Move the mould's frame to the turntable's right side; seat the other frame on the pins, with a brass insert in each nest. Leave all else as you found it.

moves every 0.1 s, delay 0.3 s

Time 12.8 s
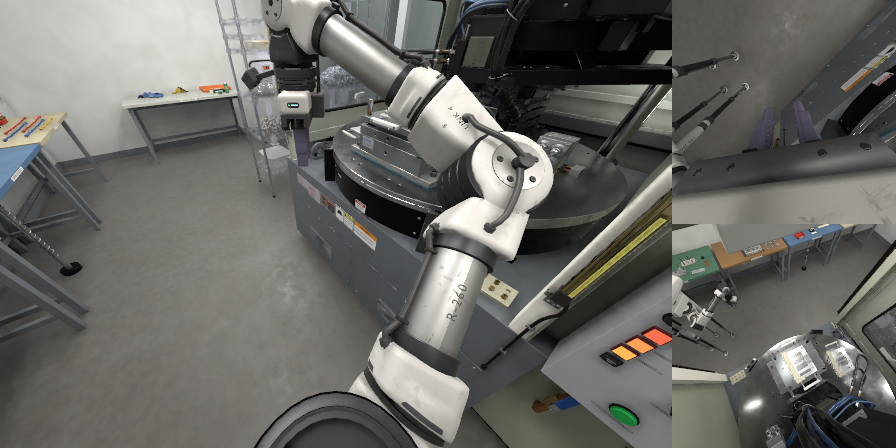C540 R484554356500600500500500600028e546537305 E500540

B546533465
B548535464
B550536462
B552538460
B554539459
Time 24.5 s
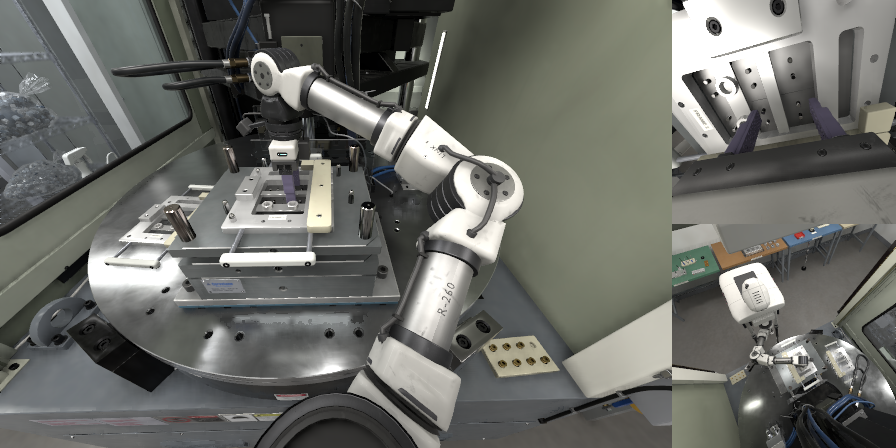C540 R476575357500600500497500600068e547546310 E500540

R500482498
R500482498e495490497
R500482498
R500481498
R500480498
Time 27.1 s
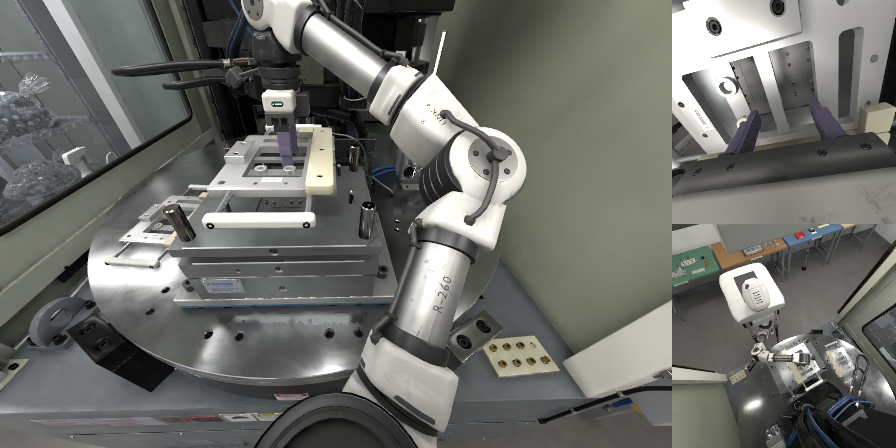C540 R478554357499600500497500600068e541537308 E500540

R552491499e521495477
R554492499499501499500e519495477
R554492499e516495478
R553491500499501499500e514495480
R553491500e511495481
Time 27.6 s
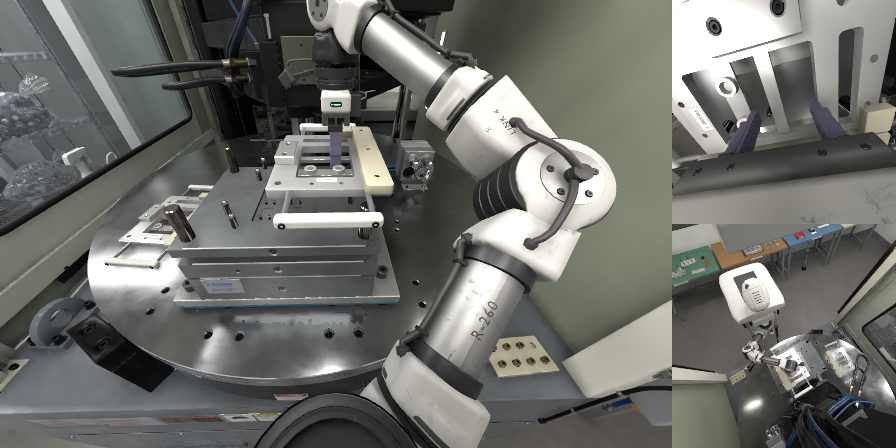C540 R500554358500600501496499600068e554537297 E500540

R553491500e509495483
R553492500e507496485
R553492501e505495488
R553493501e503496491
R551497504e502500497
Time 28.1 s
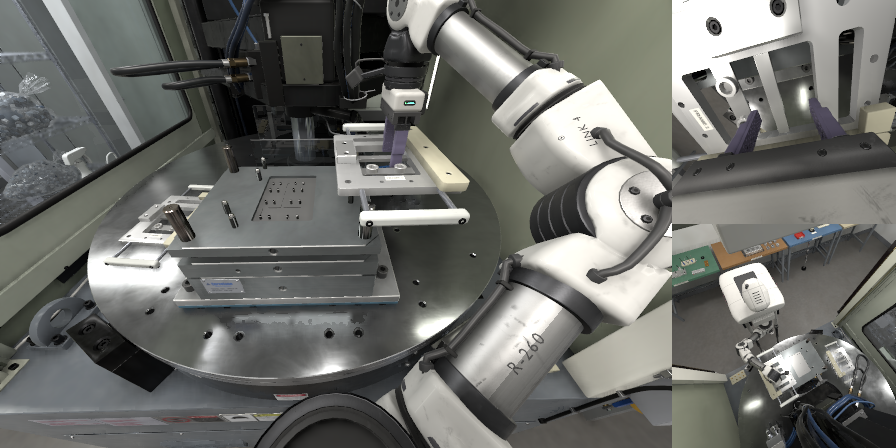C540 R529554359500600500496500600068e564536286 E500540

R548504507e502505503
R540515513e503511508
R531526518e503515512
R523533520e502518514
R518536520e501518515
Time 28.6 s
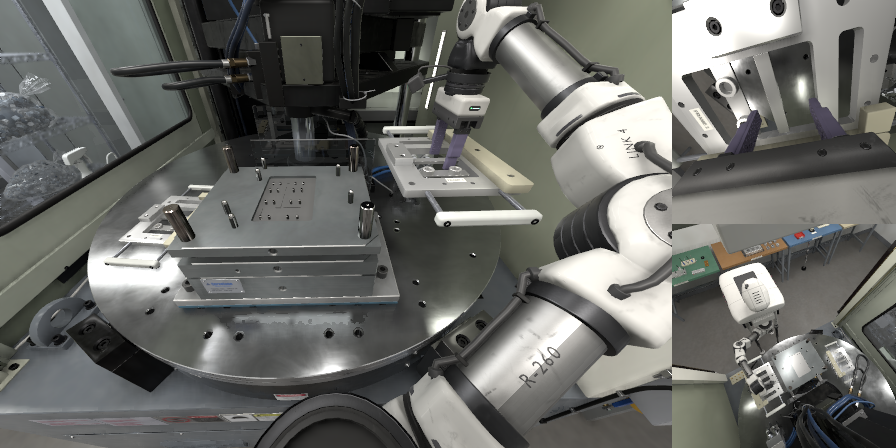C540 R560558363500600500496500600068e568538281 E500540

R514538517499501499500
R510540514
R507542511e504521508
R504542509e504520506
R501543506e505520504
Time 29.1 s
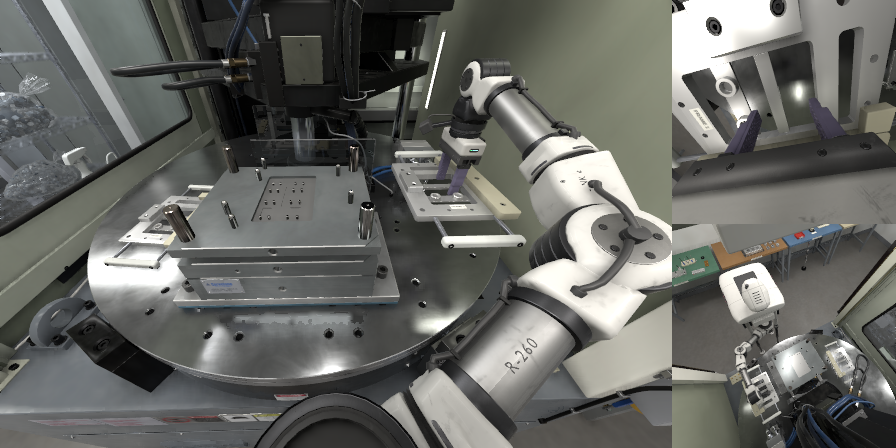C540 R572582374500600500497500600068e571550287 E500540

R499542505e504520504
R499538503e503519504
R499531502e502517502
R499520500e501512502
R499511500e499506503
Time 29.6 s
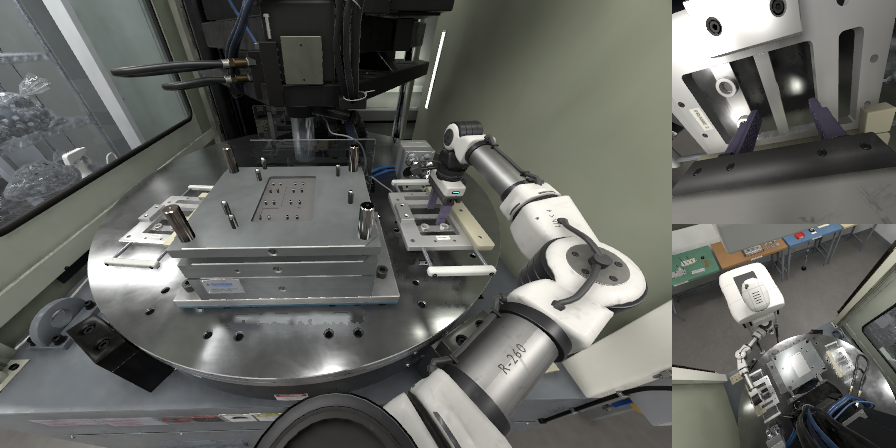C540 R574610379501600501497499600068e576563288 E500540

R499506499
R498505499
R499505499
R499504499
R499505499
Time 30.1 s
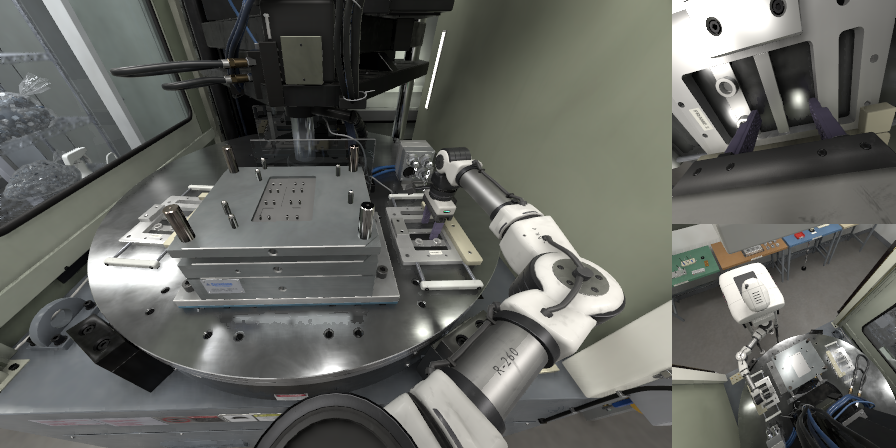C540 R574624380500600500497500600068e577571289 E500540

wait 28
R499505499500500500490
hold
hold
hold
hold
hold
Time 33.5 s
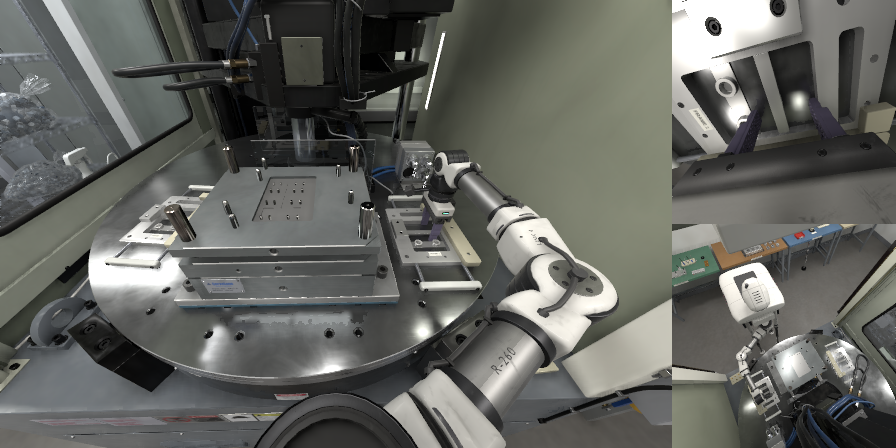C540 R574625381500600500497500600068e577573290 E500540

R500500500
R500492500
R500481499
R500471499e497483500
R499463498e496480500
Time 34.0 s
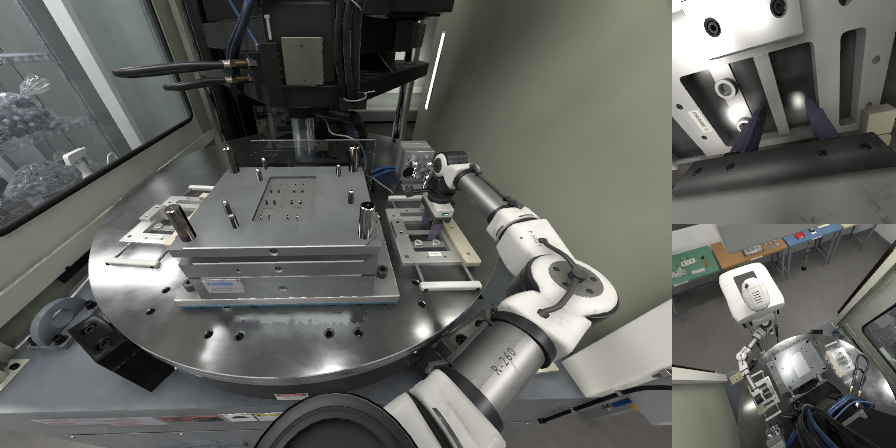C540 R574625381501600500497500600058e577573290 E500540

R497457496e495478499
R495454493e495476498
R492451490e495475496
R488451488e495475495
R483453487e495477493
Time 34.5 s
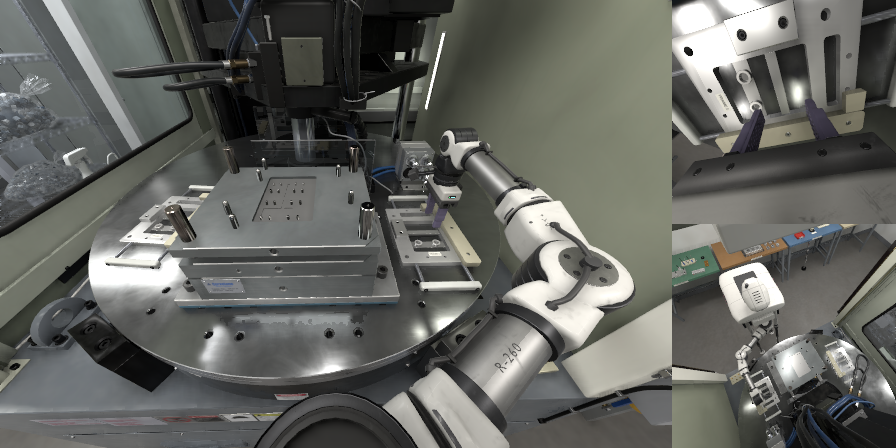C540 R573611380501600500497500600058e575565290 E500540

R479455485e495478493
R476457483e494478492
R473459482e494478492
R469462481e494479492
R467466481e493480493
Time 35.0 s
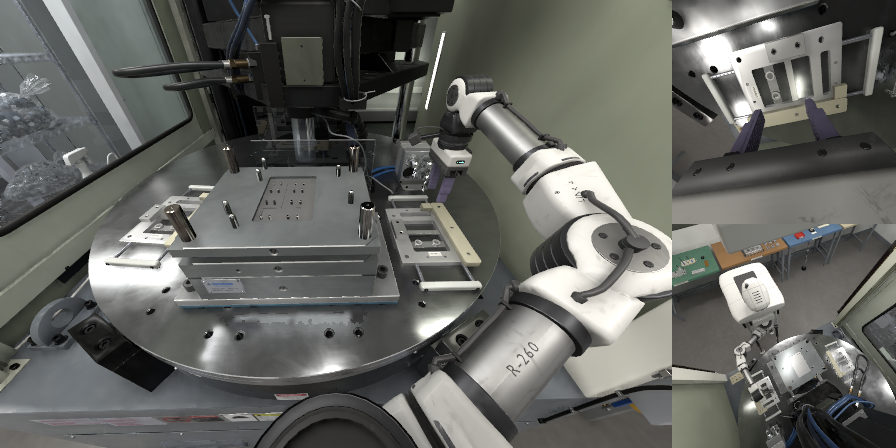C540 R567585374501600500497500600058e573551286 E500540

R468469481499500501500e493483493
R472473484e493485495
R479480488
R487488492
R494495497
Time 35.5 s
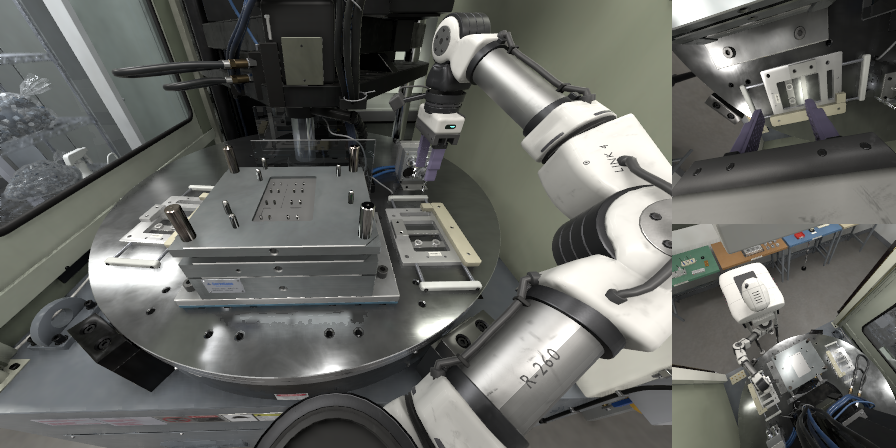C540 R549563362501600500497500600058e569540282 E500540

hold
hold
hold
hold
B500502500
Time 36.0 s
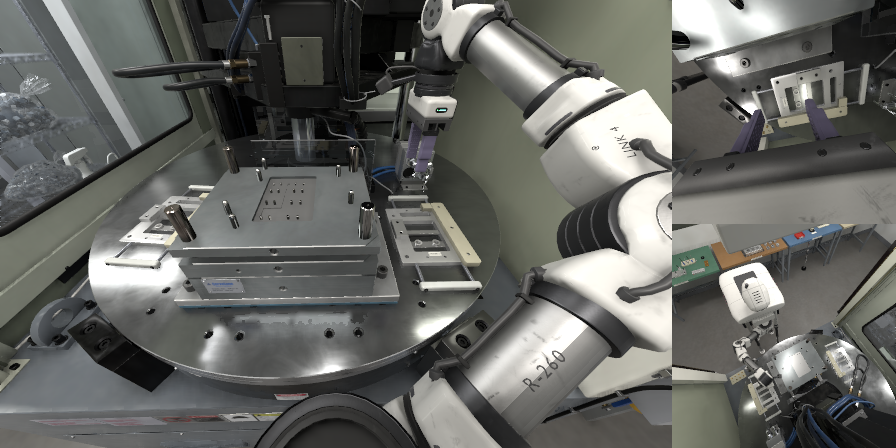C540 R542556359500600500497500600058e568537281 E500540

B499505500
B499509500
B499512501
B499515501
B499517500
B498520500
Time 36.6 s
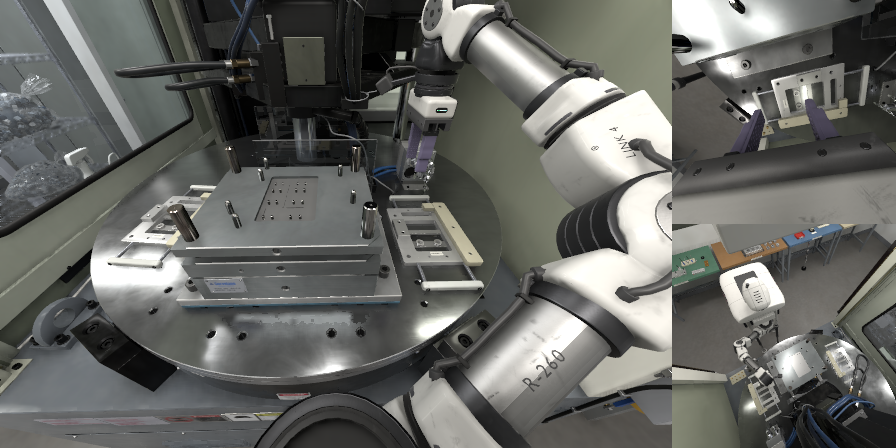C540 R543557359500600500497500600058e567537281 E500540

B498523501
B498526501
B498529501
B497531501
B497533501
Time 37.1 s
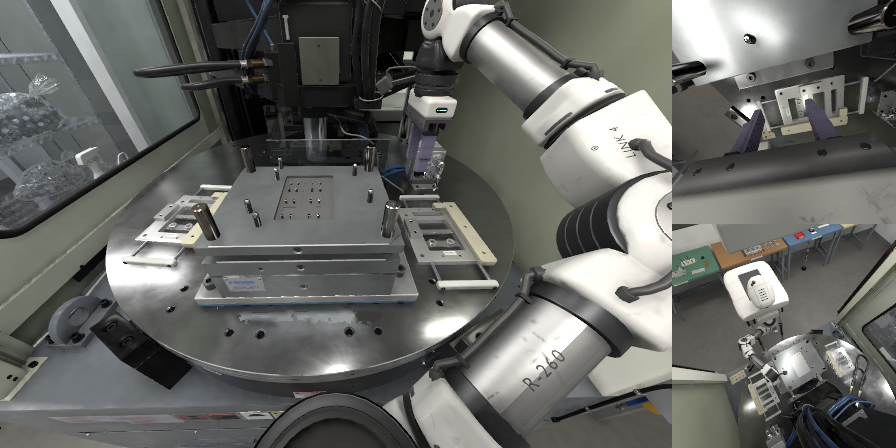C540 R543557359500600500497500600058e567537281 E500540

R500500499 B497535501
B497537501
B497538501
B497540501
B497542501
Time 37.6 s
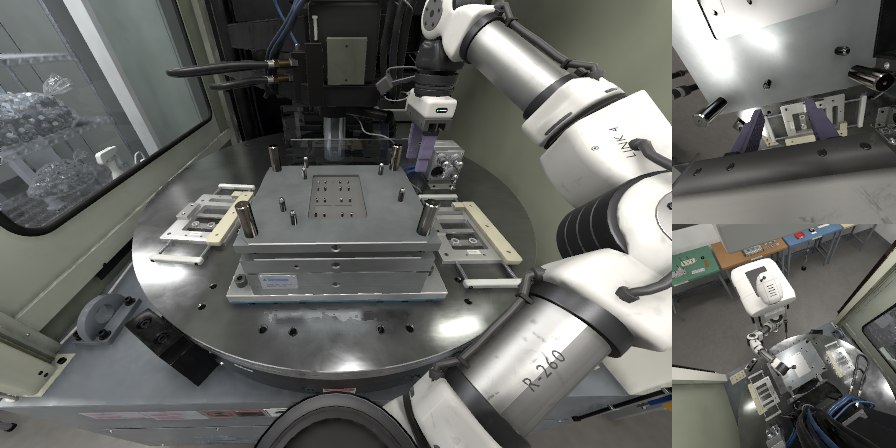C540 R543557359500600500497500600058e568537281 E500540

B497543501
B497543501
B496544501
B496545501
B496545501
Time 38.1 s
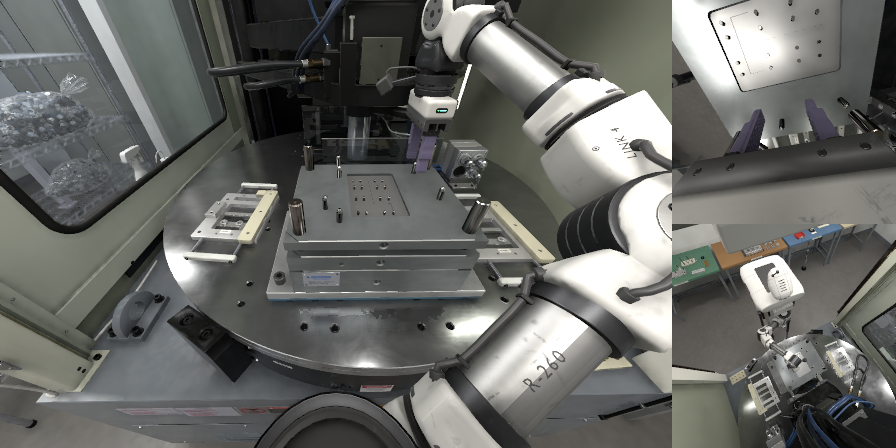C540 R543557358500600500497500600058e568537281 E500540

B497545502
B497545502
B496544501
B496543501
B497543501
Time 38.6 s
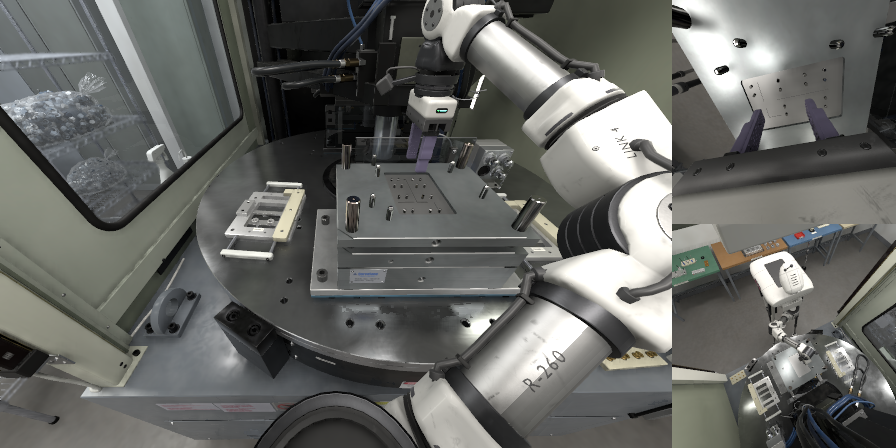C540 R543557359500600500497500600058e568537281 E500540

B497542501
B497541501
B497539501
B497538501
B497536501
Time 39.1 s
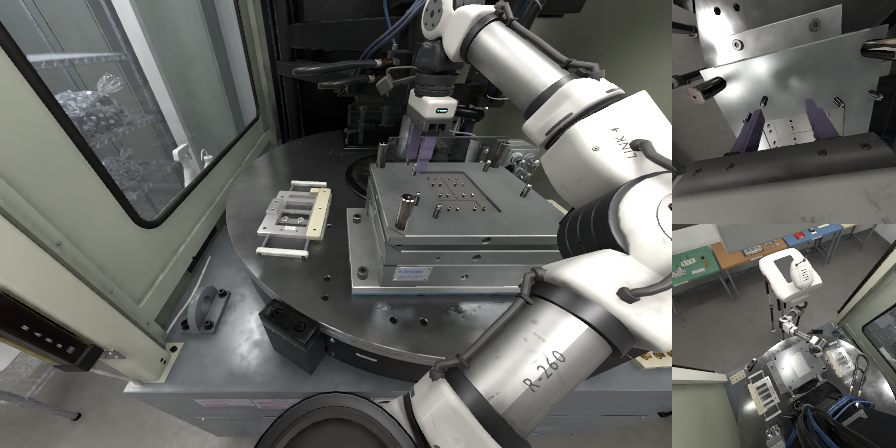C540 R543557358500600500497500600058e568537281 E500540

B497534501
B497531501
B497529501
B498527501
B498524501
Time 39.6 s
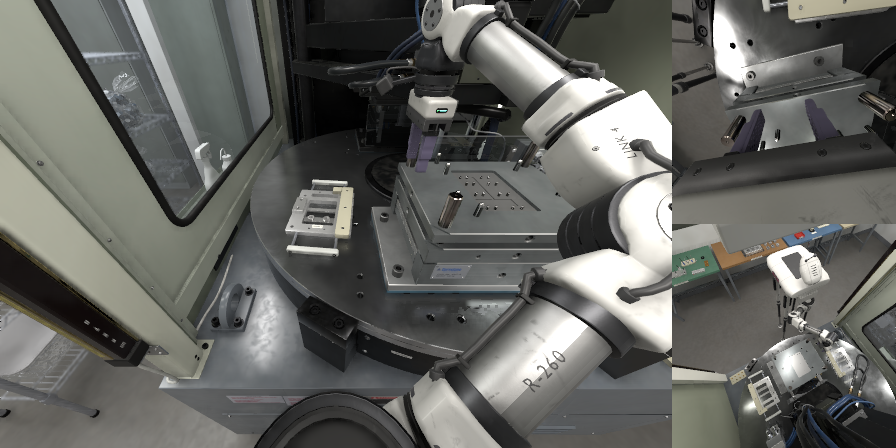C540 R543557358500600500497500600058e568537281 E500540

B498521501
B499519500
B499516500
B499513500
B499509501
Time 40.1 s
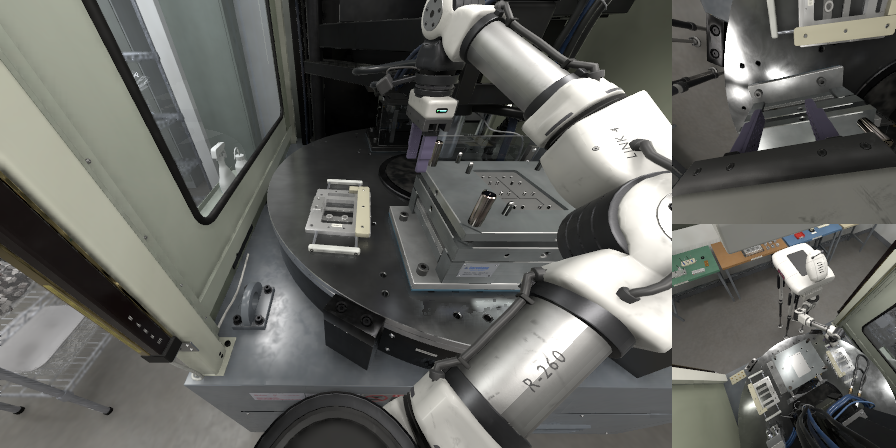C540 R543557358500600500497500600058e568537281 E500540

B500506500
B500503500
hold
hold
hold
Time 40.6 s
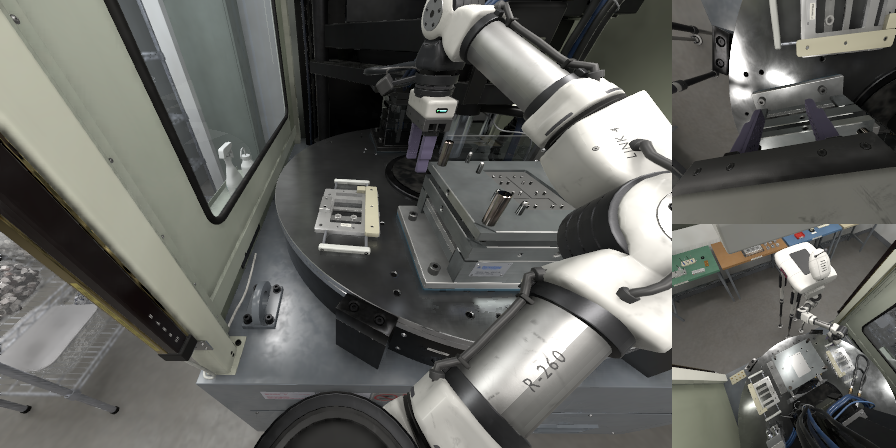C540 R543557359500600500497500600058e568537281 E500540

R496506504500501500471
R490513510
R484522516500502500500
R479529522500503500500e495510518
R475534525500504500500e493511520
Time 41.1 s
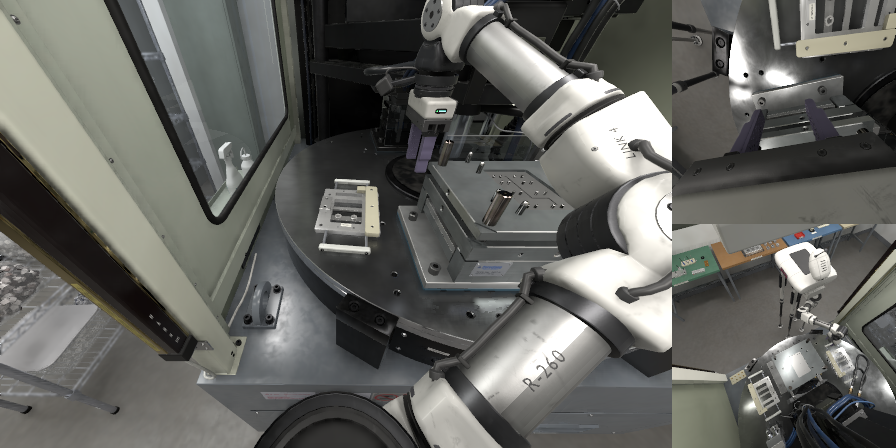C540 R542558359500600500498500600058e568538281 E500540

R473536527501504500500e491512523
R474537527501503500500e491515523
R476536527500503500500e489516525
R479536528500503500500e487516525
R482536529501503500500e487517523
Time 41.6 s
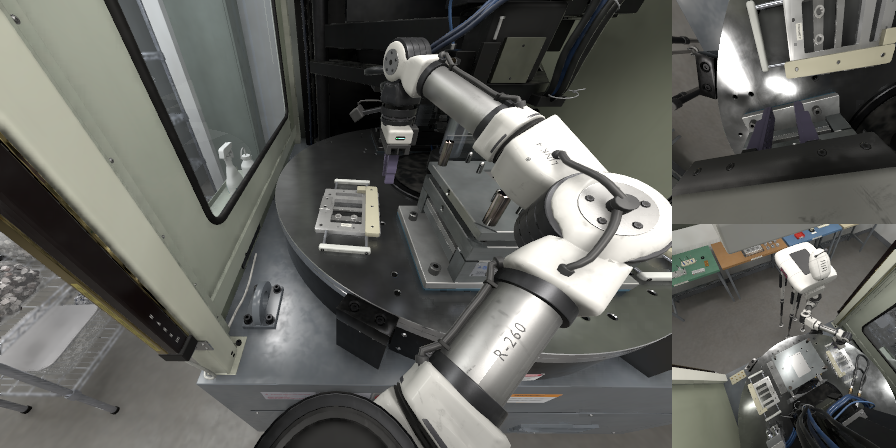C540 R530574371500600500503500600029e564543292 E500540

R486536529e486519523
R489535529501501500500e485519523
R492535529501501500500e485519521
R494534529e484519520
R497533528500501500500e482519519
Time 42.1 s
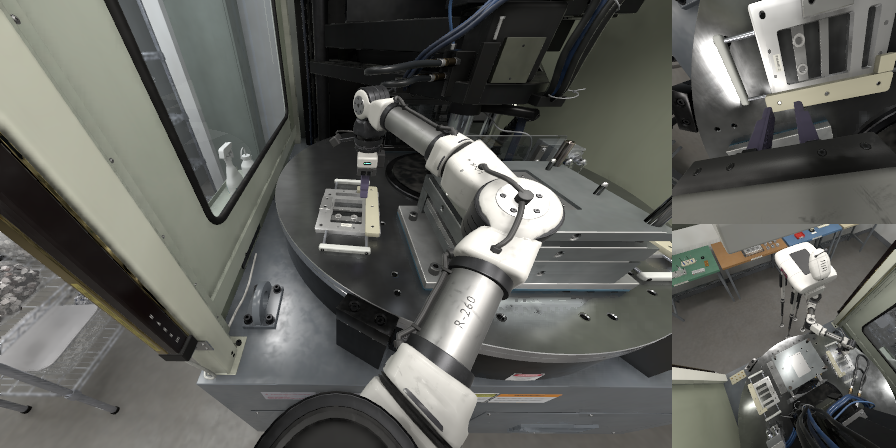C540 R519593386500600500508500600029e557552306 E500540

R499530527
R500524522
R501517515
R501508507
R501502502
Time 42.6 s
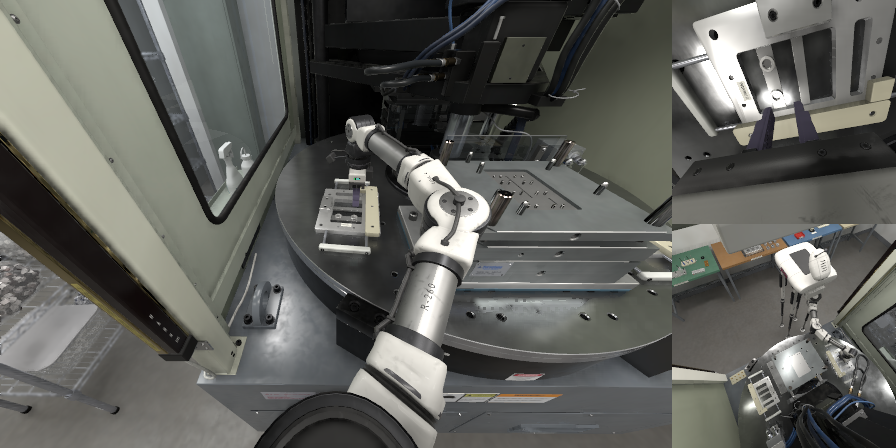C540 R516612401500600499510501599029e547563317 E500540

hold
hold
R499502507
R499506512
R499515509
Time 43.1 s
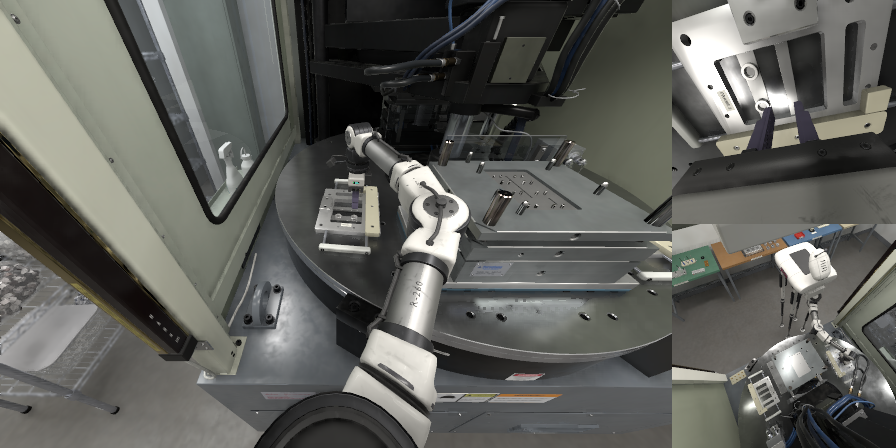C540 R516616406500600500510500599029e544566320 E500540

R500522504
R500520501
R500514500e503503498
R500507499
hold
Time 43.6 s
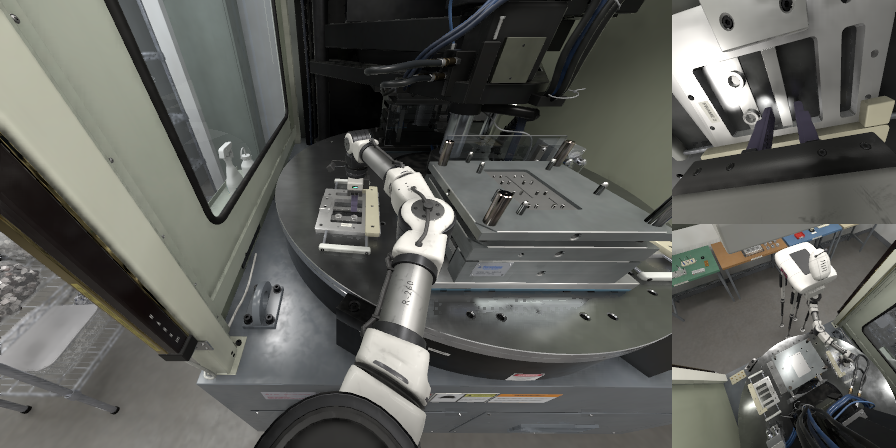C540 R516622409500600500510500599029e541570322 E500540

hold
R500501500500500500472
hold
hold
hold
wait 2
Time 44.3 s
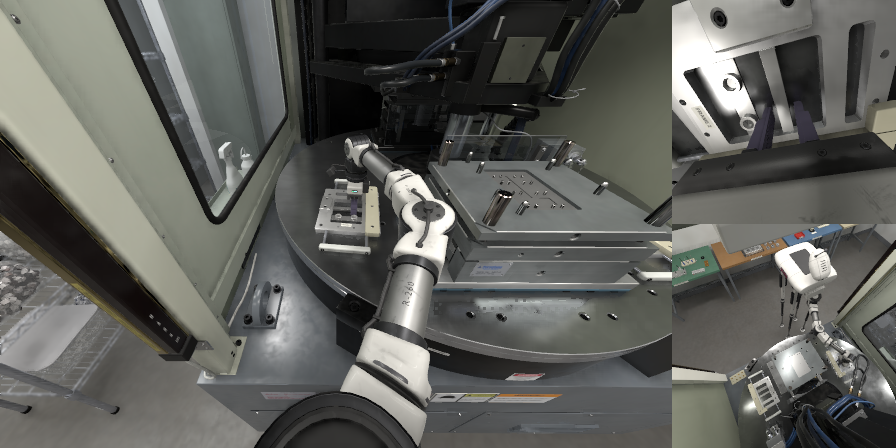C540 R516626409500600500510500599028e541571322 E500540

R500500500
R500495500
R500488500
R500481500
R500472500
R498460495
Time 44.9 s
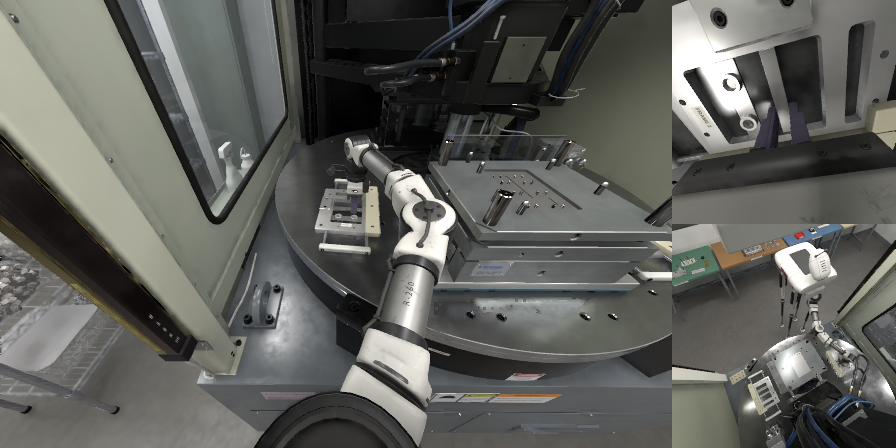C540 R516625409500600500510500599016e541571322 E500540

R496446488501499500500
R491447477501498500500e513474485
R486455465501498500500e522474480
R484462457500497500500e524476477
R483463456499497501500e520477477
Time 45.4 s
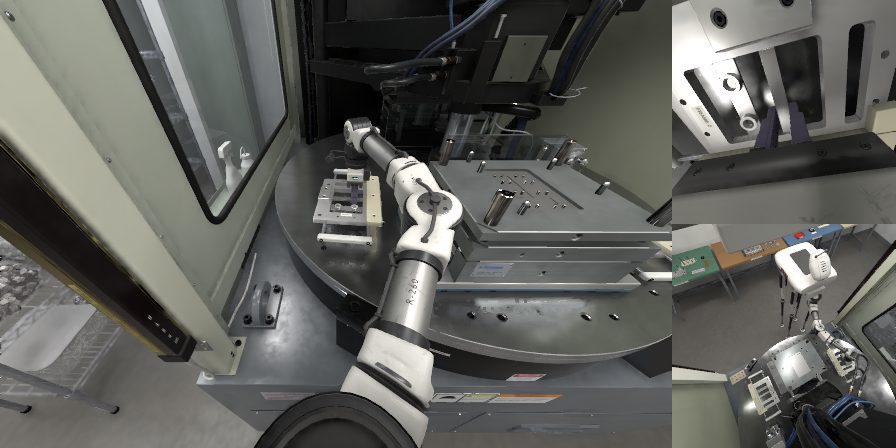C540 R515611406501600500509500600016e541565320 E500540

R482463456499497501500e516479479
R481462456499497500500e513479479
R481460458500496500500e508477481
R479458461e504477483
R477455465499498500500e497477488
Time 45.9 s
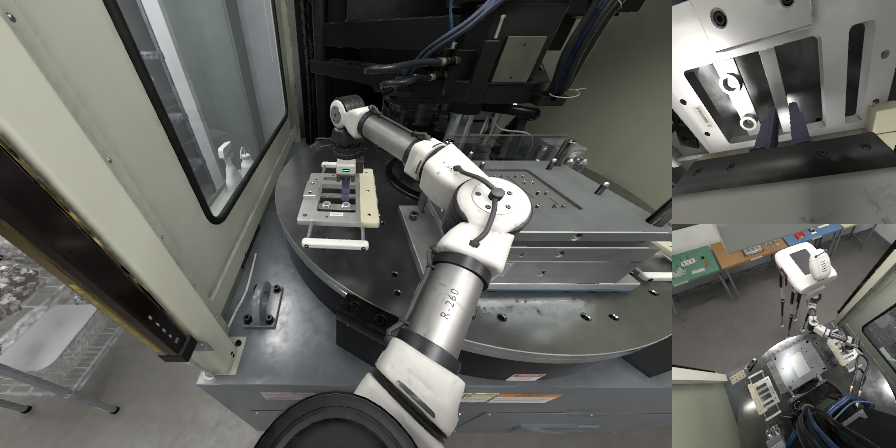C540 R506595384501600500505499600016e553554309 E500540

R475453468499498500500e492476491
R473451474500498501500e489483498
R473450478500498501500e486489504
R473451483e480486505
R474454487e477482503
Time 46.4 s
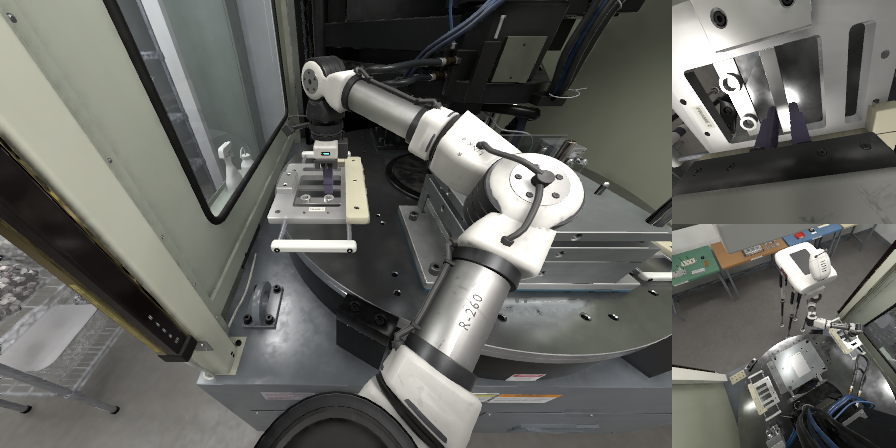C540 R494576364502600500501500600016e555542301 E500540

R480461491e481484501
R487471494e487489499
R494483497e493494499
R498490499e497497498
Re500498498
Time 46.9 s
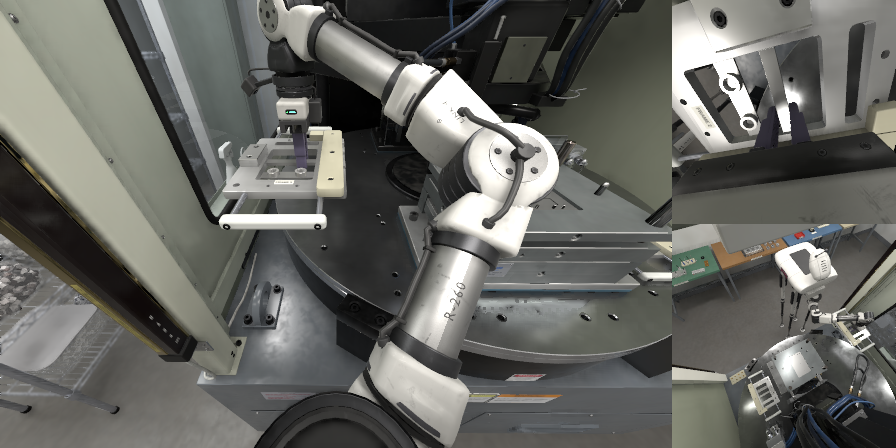C540 R482556358501600500500500600016e545535303 E500540

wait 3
R500491497
R500490497
R500490497
hold
hold
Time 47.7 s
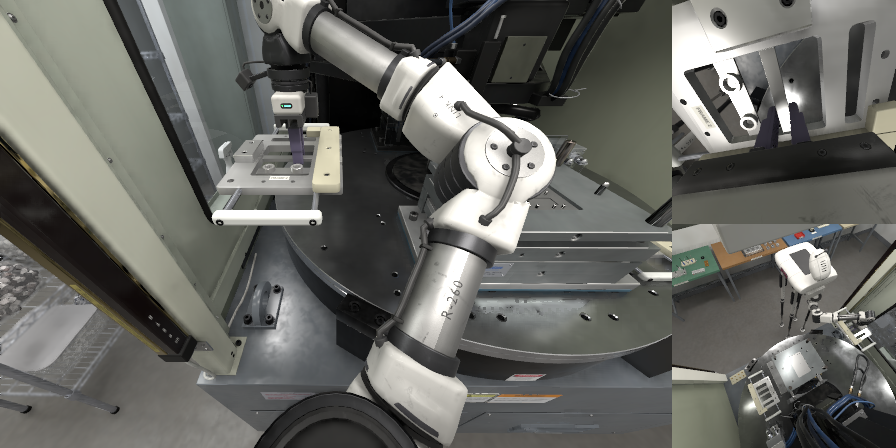C540 R481555357501600500499500600016e543533303 E500540

hold
B500499500
B500496500
B500493500
B501489500
B501486500
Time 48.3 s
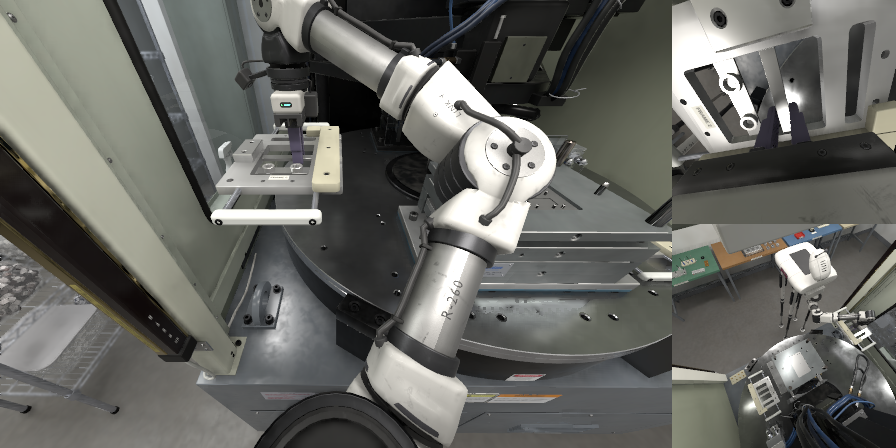C540 R481555357501600500499500600016e543533303 E500540

B501483500
B501481500
B501478500
B501475500
B501472500
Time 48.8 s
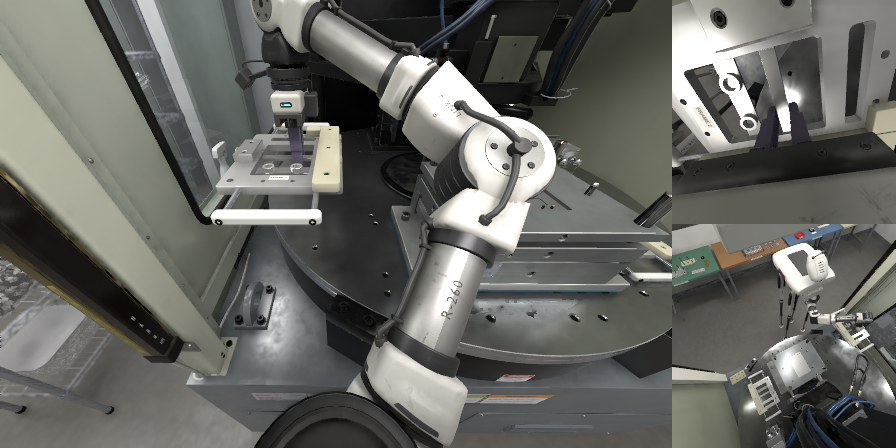C540 R481555357501600500499500600016e542533303 E500540

B502470500
B502468500
B502466500
B502464500
B502462500
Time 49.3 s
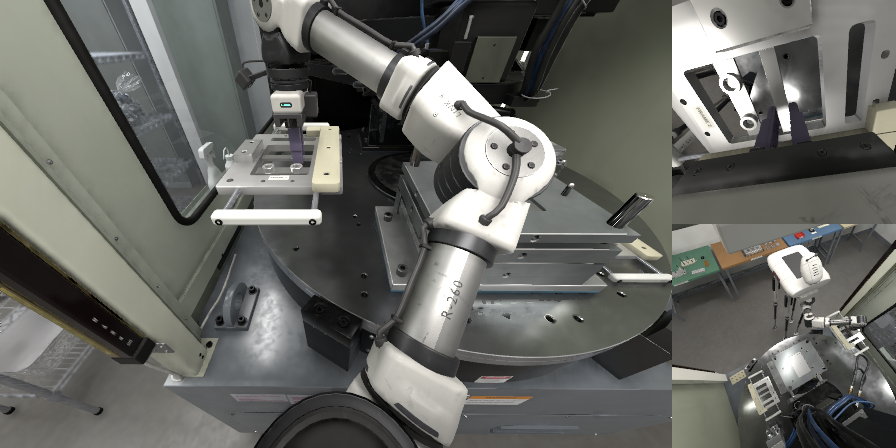C540 R481555357501600500499500600016e543533303 E500540

B502460500
B502459500
B502458500
B502457500
B502456500
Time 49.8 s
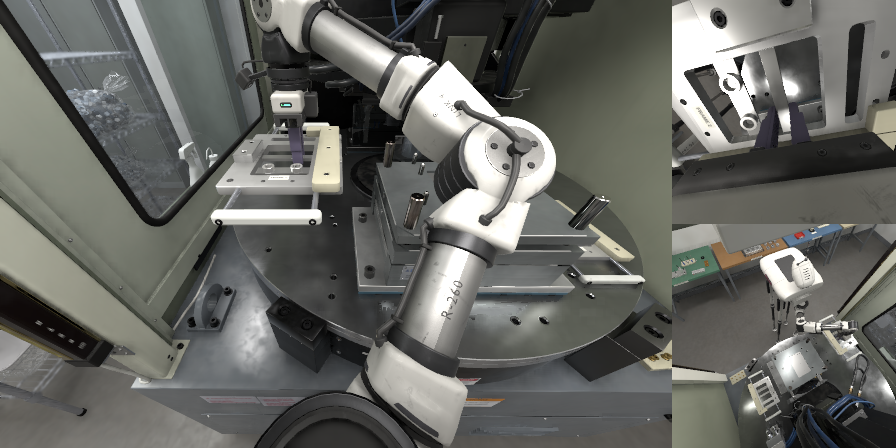C540 R481555357501600500499500600016e541533303 E500540

B502455500
B502455499
B502455499
B502455500
B502456501
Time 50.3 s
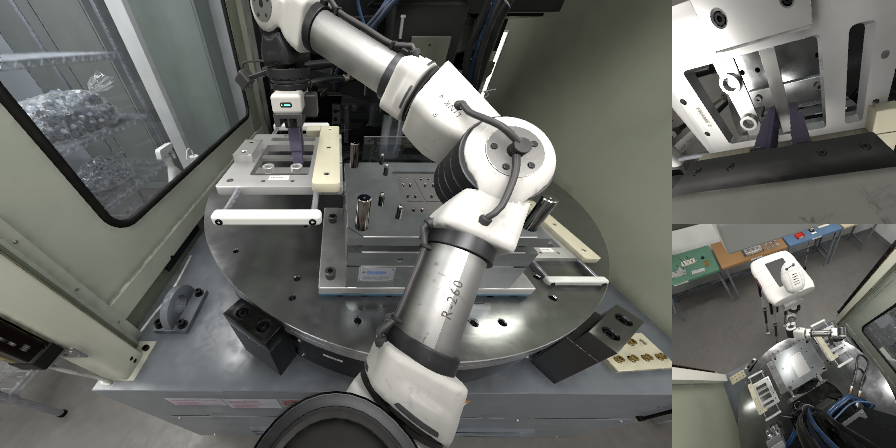C540 R481555357501600500499500600016e543533303 E500540

B502456500
B503457500
B503458500
B502459500
B501460500
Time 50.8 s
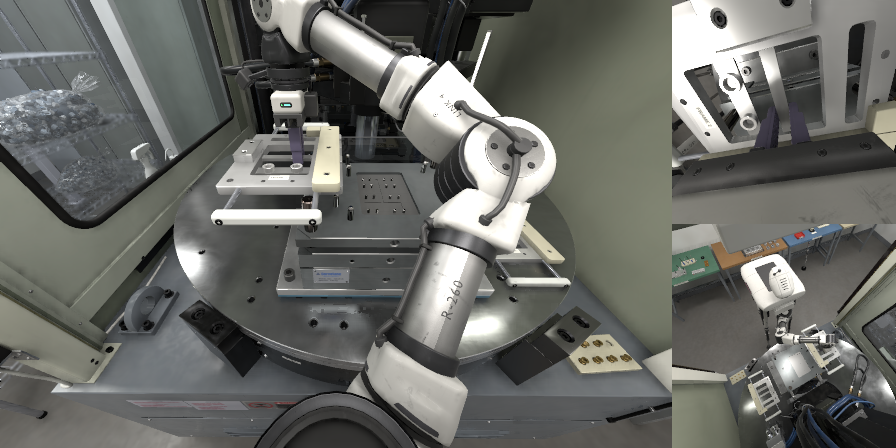C540 R481555357501600500499500600016e543533303 E500540

B502462500
B502464500
B502466500
B502468500
B501470500
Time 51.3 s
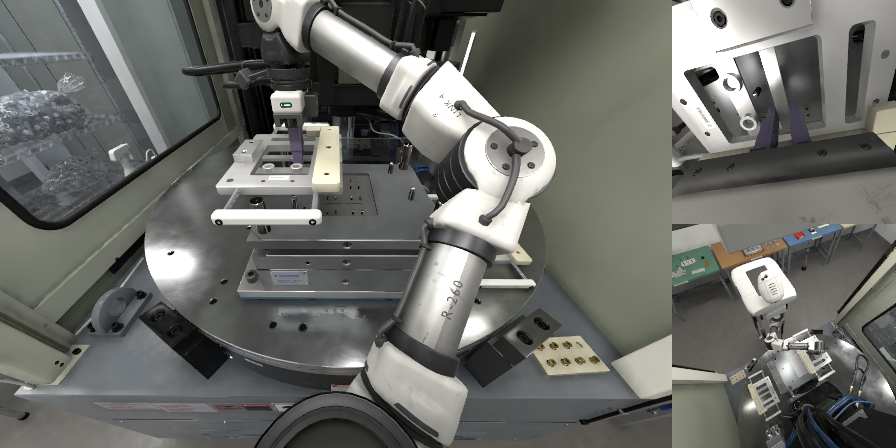C540 R481554357501600500499500600016e541533303 E500540

B501472500
B501475500
B501478500
B501481500
B501484500
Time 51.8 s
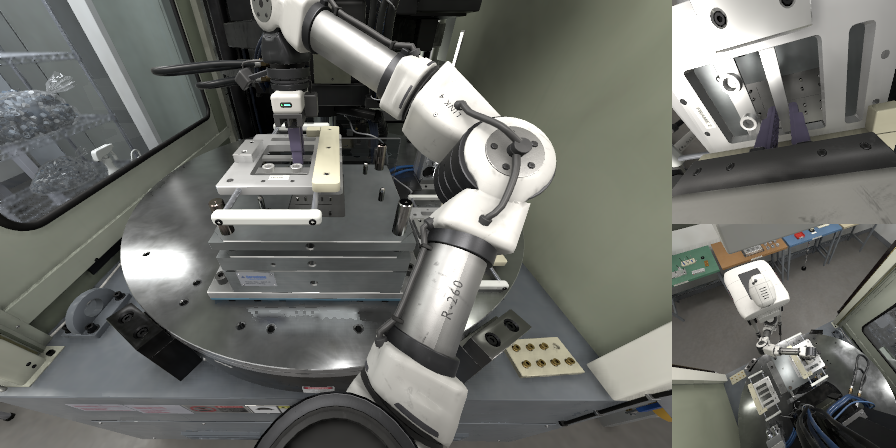C540 R481555357501600500499500600016e543533303 E500540

B501487499
B501489499
B500492500
hold
hold
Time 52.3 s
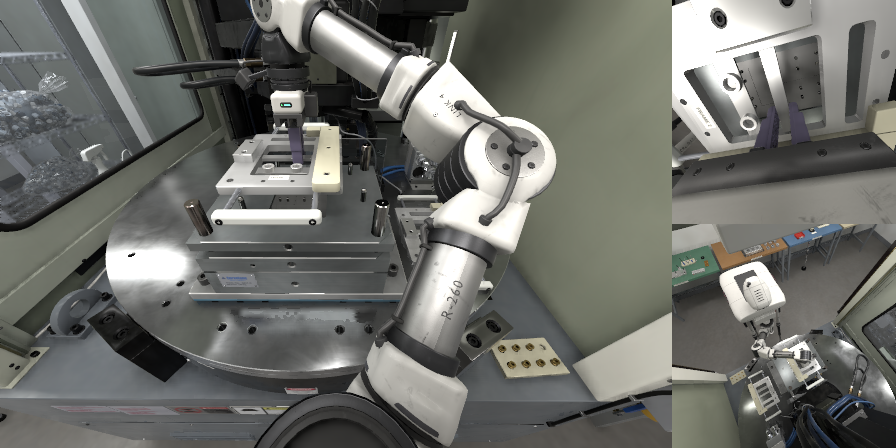C540 R481555357501600500499500600016e543533303 E500540

hold
hold
hold
hold
hold
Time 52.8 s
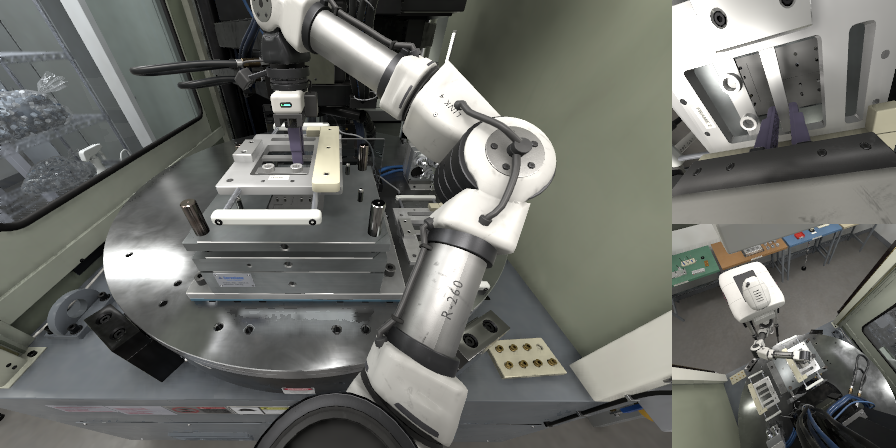C540 R481555357501600500499500600016e544533303 E500540

R500497499
R501504501500500499500
R503511502499500499500
R502514501e506508502
R501511499e506507501
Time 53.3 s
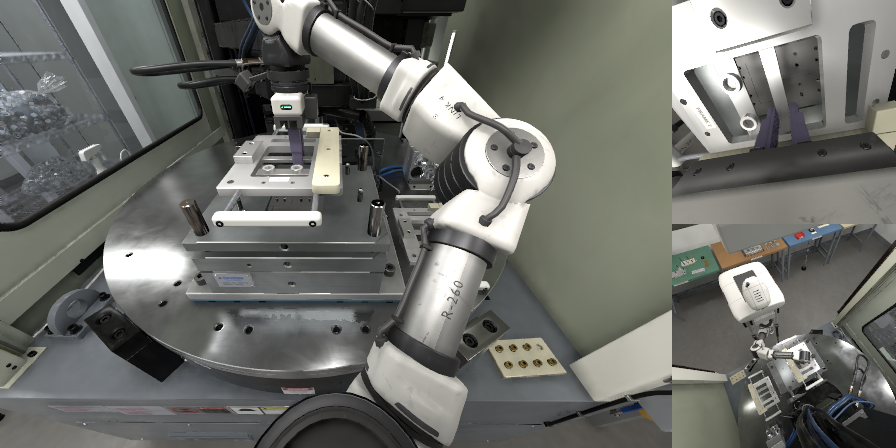C540 R481556357501600500499500600016e544534304 E500540

R500505498e503504500
R500498498499500499500e500501499
Re499498499
R500491498500500500500
R500491498
